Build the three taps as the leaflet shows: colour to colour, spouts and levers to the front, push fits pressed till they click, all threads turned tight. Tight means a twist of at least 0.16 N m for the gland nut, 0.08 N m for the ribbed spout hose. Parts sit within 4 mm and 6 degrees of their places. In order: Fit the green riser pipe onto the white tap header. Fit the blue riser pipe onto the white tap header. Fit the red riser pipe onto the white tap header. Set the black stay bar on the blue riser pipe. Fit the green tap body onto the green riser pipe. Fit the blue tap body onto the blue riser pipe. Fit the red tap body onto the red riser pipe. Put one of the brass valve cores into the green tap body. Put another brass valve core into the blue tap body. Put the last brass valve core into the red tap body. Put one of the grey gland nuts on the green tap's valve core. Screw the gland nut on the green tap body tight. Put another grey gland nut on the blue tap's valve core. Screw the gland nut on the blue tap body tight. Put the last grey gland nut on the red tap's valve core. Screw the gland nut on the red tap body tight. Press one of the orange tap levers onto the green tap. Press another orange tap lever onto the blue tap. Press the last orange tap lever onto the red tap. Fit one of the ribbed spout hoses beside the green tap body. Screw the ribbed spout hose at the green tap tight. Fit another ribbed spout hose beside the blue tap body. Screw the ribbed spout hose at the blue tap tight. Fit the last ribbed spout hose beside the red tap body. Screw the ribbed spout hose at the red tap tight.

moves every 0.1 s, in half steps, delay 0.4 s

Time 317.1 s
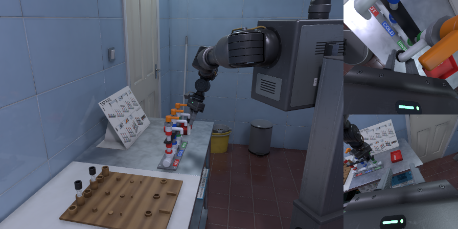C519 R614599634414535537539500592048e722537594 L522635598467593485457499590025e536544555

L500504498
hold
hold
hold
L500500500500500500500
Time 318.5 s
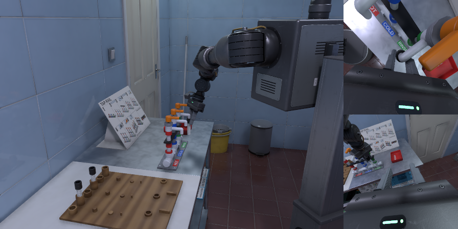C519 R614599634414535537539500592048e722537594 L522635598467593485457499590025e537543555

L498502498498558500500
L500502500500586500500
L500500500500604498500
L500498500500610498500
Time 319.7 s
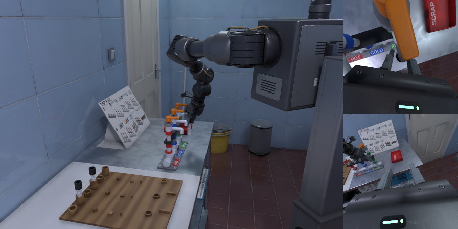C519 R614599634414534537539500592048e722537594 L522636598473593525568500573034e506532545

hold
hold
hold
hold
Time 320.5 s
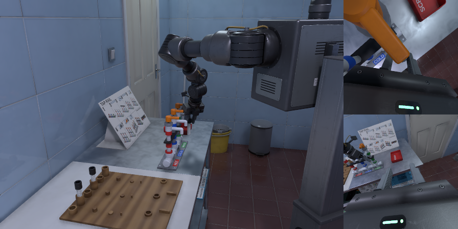C519 R614599634414535537539500592048e722537594 L522636598484593533590500543034e500530541

L498498500500500498466
hold
L500500500500500500500
hold
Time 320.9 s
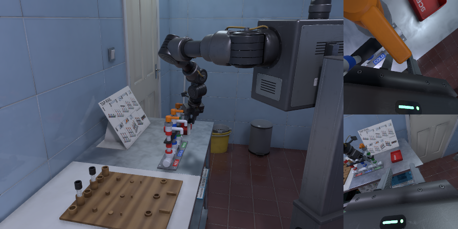C519 R614599634414534537539500592048e722537594 L522636597484593533590500543034e500531541

L498500500500492500500
L496500499500470500500
L496500499500442500500
L496500499500414500500
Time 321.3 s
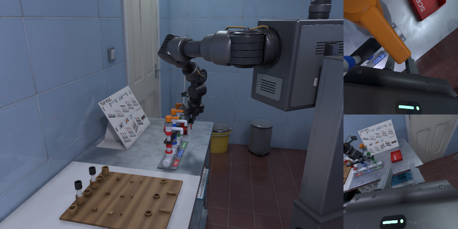C519 R614599634414534537539500592048e723537594 L522636598485593533590500543025e499531541

L496500499500396502500
L496500499500388502500
L497500497500388500500e586530537
L497500497500388500500
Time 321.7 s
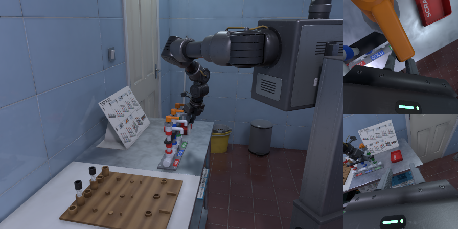C519 R614599634414534537539500592048e722537594 L522636598478593528577499564025e502532542

L497500497500394500500e599522534
L497500495500412500500
L497500497500436500500
L497500497500466500500
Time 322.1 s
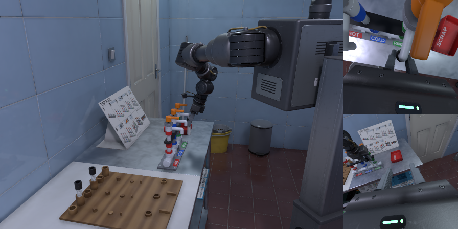C519 R614599634414534537539500592048e722537594 L522636598465593509523500597025e517539550

hold
hold
L498500498500500500500
hold
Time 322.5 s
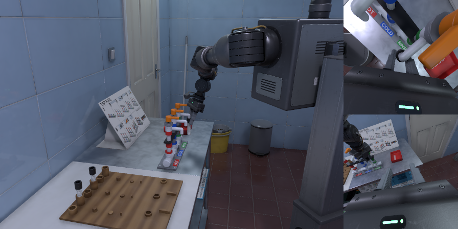C519 R614599634414535537539500592048e722537594 L522636598467593486460500592025e534543554

hold
hold
L498500498500502500510
L498500498500502500509
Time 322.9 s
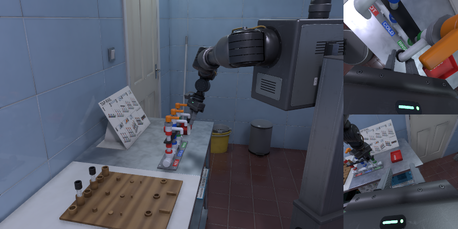C519 R614599634414535537539500592048e722537594 L522636598467593485458500591025e537544555

hold
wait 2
L500500502500516500500
L500500502500540500500
L498500500500568500500
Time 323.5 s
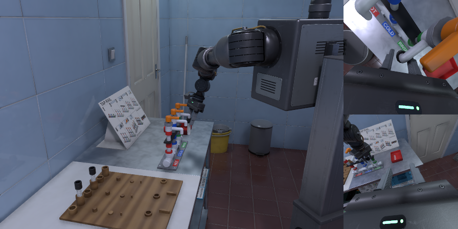C519 R614599634414534537539500592048e722537594 L522636597467593485458500591035e537544555

L497500497500592500500
L497498497500608500500
L500500498498612500500
L502500500498612498500e421454468
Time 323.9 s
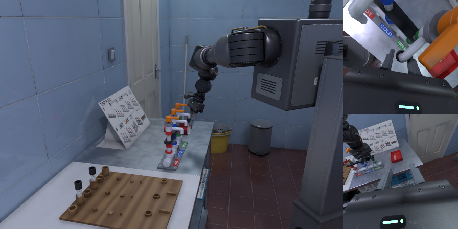C519 R614599634414534537539500592048e722537594 L522636598465593491474500596034e532543554

L502502500498612498500e419466460
L500498500500602498500e420482454
L500500498500582500500
L500500500502554500500
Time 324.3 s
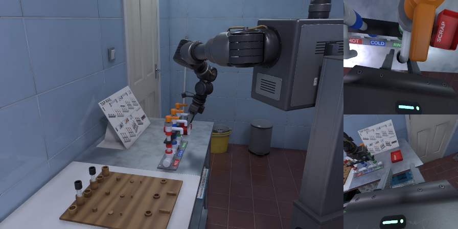C519 R614599633414534537539500592048e722537594 L521636597467593515543500590034e515536549

hold
L502498502500508498500
hold
hold
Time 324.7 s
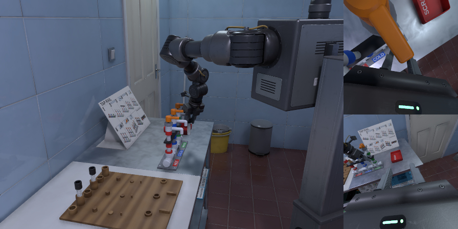C519 R614599634414534537539500592048e722537594 L521636597481593531586500552034e501531542

L500500498500498500466
hold
hold
hold
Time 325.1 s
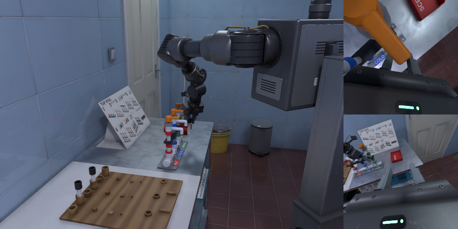C519 R614599634414534537539500592048e722537594 L522635598485593533591500541034e499530540

L498500500500496500500
L498500500500476500500
L498500498500450500500
L498500500500420500500
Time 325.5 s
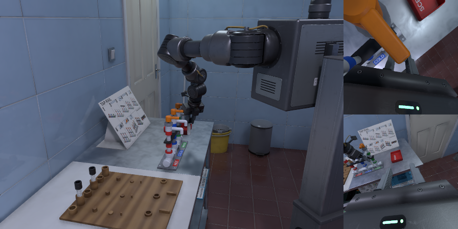C519 R614599634414534537539500592048e722537594 L522635598485593533591500541025e499531540

L498500500500400500500
L498500498500388502500
L497500497500388500500e586532539
L497502497500388500500e596520539
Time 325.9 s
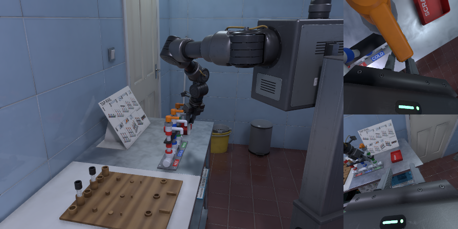C519 R614599634414535537539500592048e722537594 L522635598479593529580499560025e502532542

L498500498500392500500
L498500498500408500500
L498500498500432500500
L498500498500462500500
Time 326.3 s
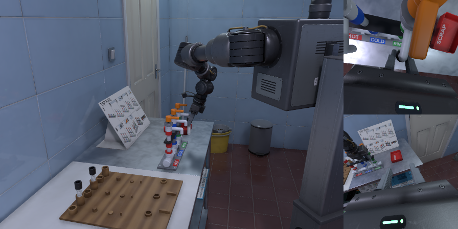C519 R614599634414534537539500592048e722537594 L522635598465593507519500598025e516538549

hold
hold
L498500498500500500500
hold
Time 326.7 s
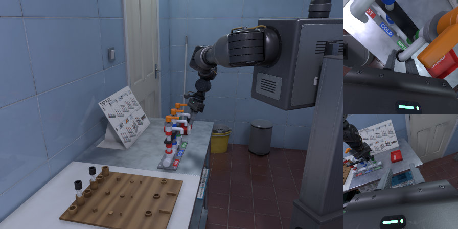C519 R614599634414535537539500592048e722537594 L522635598467593487463500593025e533543554

hold
hold
hold
L500500498500502500510
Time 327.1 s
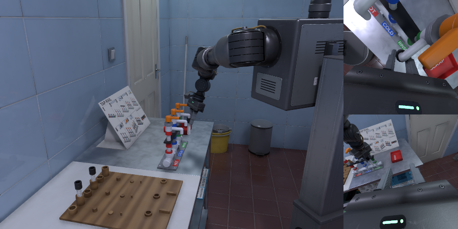C519 R614599634414535537539500592048e722537594 L522635598467593486459500591025e536544555

L500500498500502500509
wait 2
L498498502500512500500
L498500502500534500500
L496500501500562500500
L498500500500588500500
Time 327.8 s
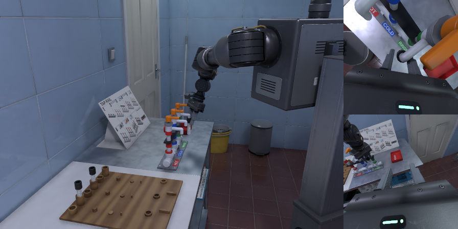C519 R614599634414535537539500592048e722537594 L522635597467593486459500591034e536544555

L498500498500606500500
L500500498500612498500
L500500498498612498500e419458468
L500500500500614500500
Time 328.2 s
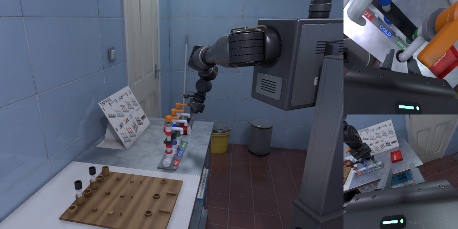C519 R614599634414534537539500592048e722537594 L522635598464593493479500598034e529542553

L502500500500604500500e427472460
L500500500500586498500e434496457
L500500500500560498500
hold
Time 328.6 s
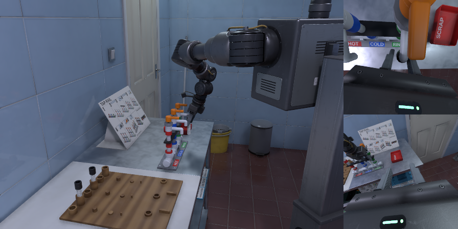C519 R614599634414534537539500592048e722537594 L521635597469593518550500587034e511535548

L500500500500510500500
hold
hold
hold
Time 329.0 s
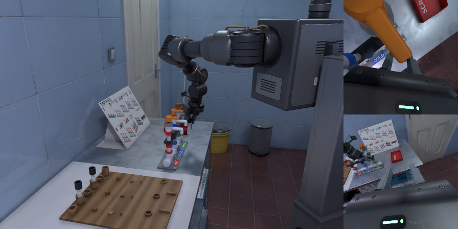C519 R614599634414534537539500592048e722537594 L521635598483593532588500547034e499531540

hold
L500500500500500500466
hold
hold
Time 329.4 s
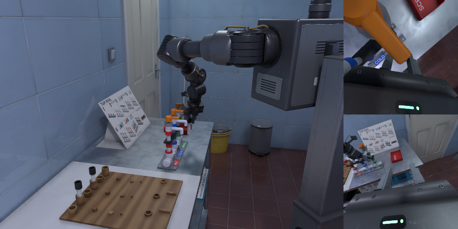C519 R614599634414534537539500592048e722537594 L521635598486593533592500540034e498531539

hold
L498500498500490500500
L498500498500472500500
L498500498500446500500
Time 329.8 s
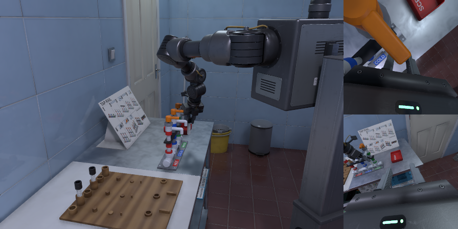C519 R614599634414535537539500592048e722537594 L522635598486593533592500540025e499531540

L498500500500422500500
L498500498500404500500
L498500498500398500500
L498500498500396500500
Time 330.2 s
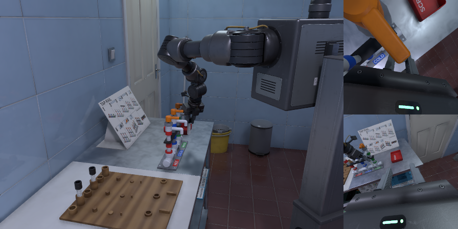C519 R614599634414535537539500592048e722537594 L522635598484593532589500546025e500532540

L498500498500396500500e588518538
L498500498500404500500
L498500498500418500500e580510528
L499500496500434500500
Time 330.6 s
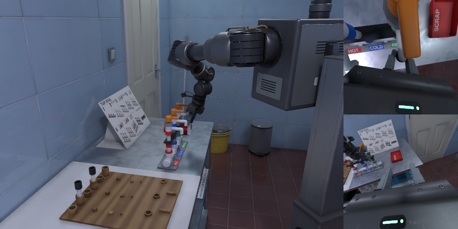C519 R614599634414534537539500592048e722537594 L522635598470593520555500583025e511537547

L499500496500450500500e559504519
L498500498500462500500
L498500498500472500500
L498500498500480500500
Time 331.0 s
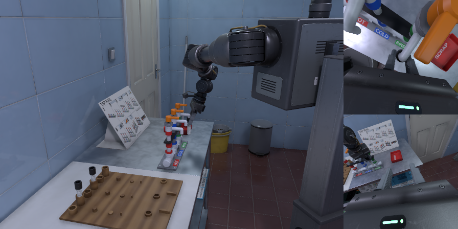C519 R614599634414534537539500592048e722537594 L522635598464593495486500599025e527541553

hold
L498500498500500500500
L498500498500502500500
hold
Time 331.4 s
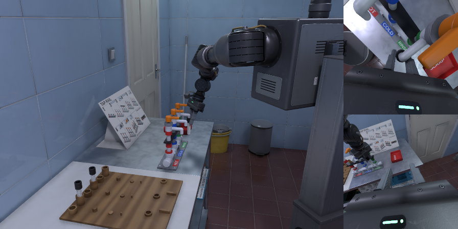C519 R614599634414535537539500592048e722537594 L522635598467593485458500591025e537542555

hold
hold
hold
L500500500500498500500
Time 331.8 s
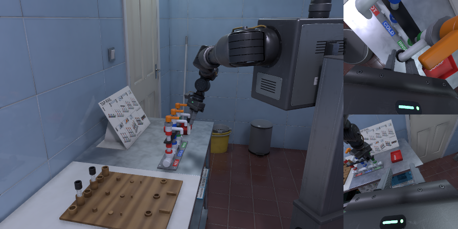C519 R614599634414535537539500592048e722537594 L522635598468593485457500590025e538543555

L500500500500496500500
hold
hold
L500500500500500500500
hold
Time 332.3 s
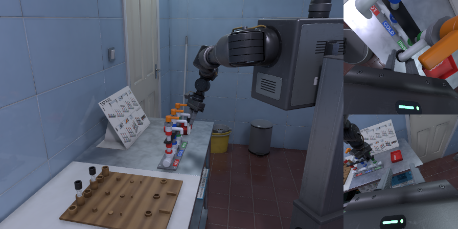C519 R614599634414535537539500592048e722537594 L522635598468593485456500590025e538543555

hold
hold
hold
L500500500500500500531
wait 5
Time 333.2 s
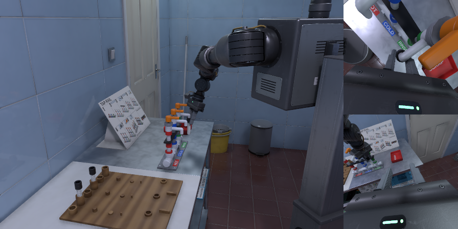C519 R614599634414534537539500592048e722537594 L522635598468593485456500590027e538543555

L502498498500504500500
L510494500500514500500
L522488503500524500500
L534482501500536500500e473462500
L544478495500546500500e469448499
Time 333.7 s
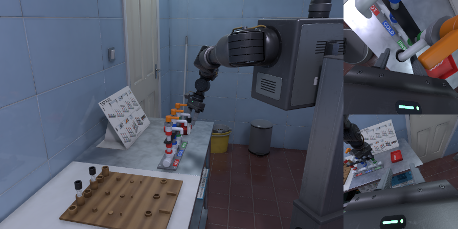C519 R614599634414534537539500592048e722537594 L522635598468593485456500590056e538543555

L542474476500550500500
L534472456500546500500
L519470432500538498500e432448483
L499472410500526498500e432446481
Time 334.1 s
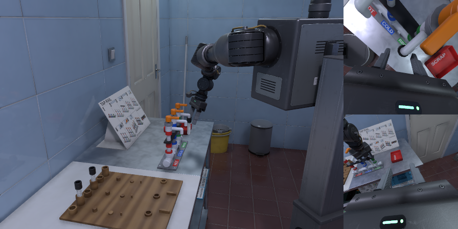C519 R614599634414535537539500592048e722537594 L526633598466593490470500595056e535539555

L478474387498516500500e422450471
Re500500500 L462476373498508500500e424454465
L456476365498504500500e432450465
L452478363498504500500e435458461
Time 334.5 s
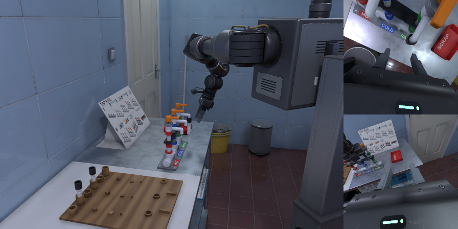C519 R614599634414534537539500592048e722537594 L532629593464593500498499600056e525529554

L449478366498508500500e430470454
L442480371498514500500
L432482379498522502500
L422488389498530502500
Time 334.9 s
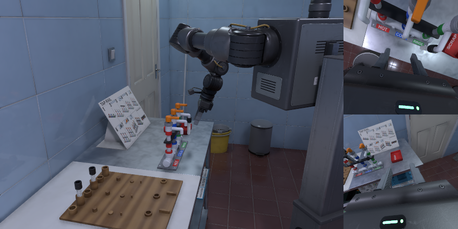C519 R614599634414534537539500592048e722537594 L527623568464593504509499600056e510519548

L411494403498534500500
L398500412498534500500
L386508424500532500500
L379516437500526500500
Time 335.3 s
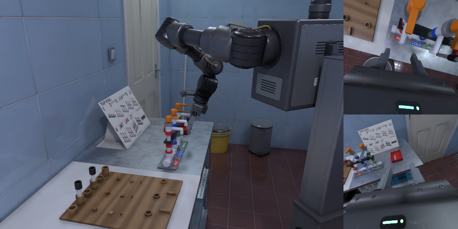C519 R614599634414534537539500592048e722537594 L516619543465593508518499598056e495514537

L373524446500518500500e417550242
L376526450500510502500e454560267
L371528452
L369528453
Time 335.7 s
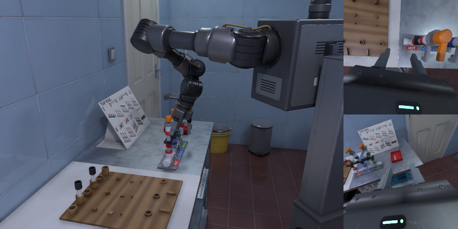C519 R614599634414534537539500592048e722537594 L498619526468594515540499592056e472516509

L368530457
L368530457
L367532455
L369532455
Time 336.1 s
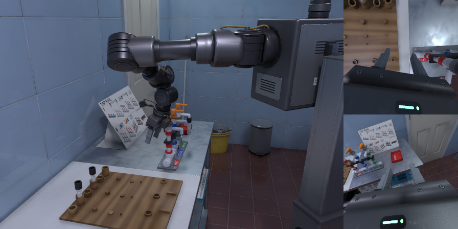C519 R614599633414534537539500592048e722537594 L473624516469593517547500588056e461526464

L374536458
L383538464
L402536469
L421532477
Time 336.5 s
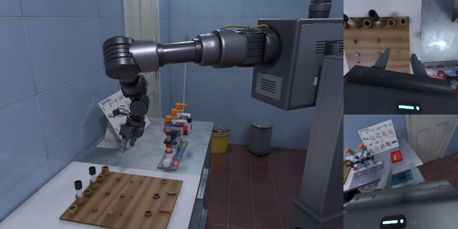C519 R614599634414534537539500592048e722537594 L451629508468593517547500588056e463527445

L444526484
L463520490
L483512494
hold
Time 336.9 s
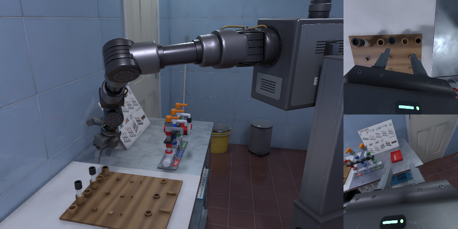C519 R614599634414535537539500592048e722537594 L424637499469593517548500588056e463529444

hold
hold
hold
L500500502
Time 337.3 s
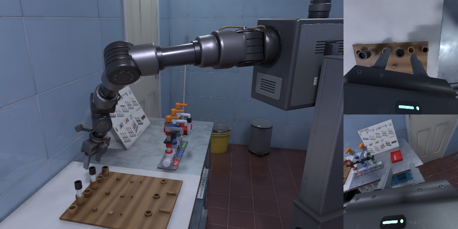C519 R614599634414535537539500592048e722537594 L416641496469593517548500588056e463531448

L500500502500500500486
L500504500
L500510500
L500522500
L500530500
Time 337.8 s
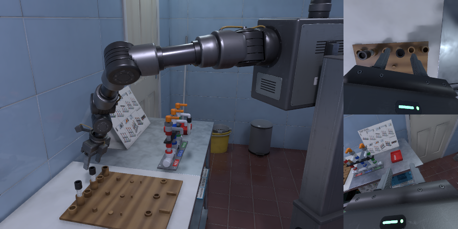C519 R614599634414535537539500592048e722537594 L416641496468593517548500588056e463531448

L500538500
L500538500
L500534500
L500524500
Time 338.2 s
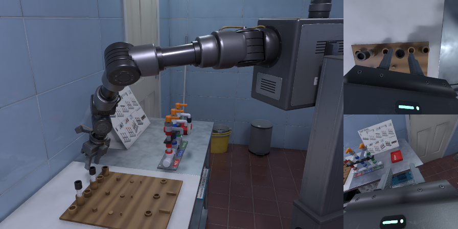C519 R614599634414534537539500592048e722537594 L416643496468593517548500588042e463532450

L502516500
L502506500
hold
hold
